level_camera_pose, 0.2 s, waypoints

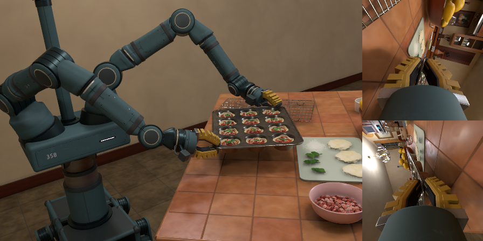R 56 468 1013, 95 29 10, -28 96 -8, 5. L 310 469 1310, 60 27 -75, 16 -96 -22, 4. Camera 562, -3 35 94, 100 10 0
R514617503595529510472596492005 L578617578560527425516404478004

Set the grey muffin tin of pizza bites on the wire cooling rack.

R523617525595529513472595490000 L582617603564528428517404478000
